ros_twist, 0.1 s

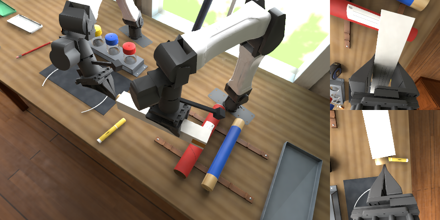R 430 30 123, 4 51 -86, 93 28 22, 0. L 359 259 128, -1 7 -100, 95 30 1, 44. Camera 620 388 646, -44 -34 -83, -69 71 8

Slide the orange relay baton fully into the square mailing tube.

right_twist: {linear: {x: -0.022, y: 0.052, z: 0.021}, angular: {x: 0.04, y: 0.00, z: 0.02}}
right_gripper: {position: 0.000}
left_twist: {linear: {x: 0.000, y: 0.000, z: 0.000}, angular: {x: 0.00, y: 0.00, z: 0.00}}
left_gripper: {position: 0.040}
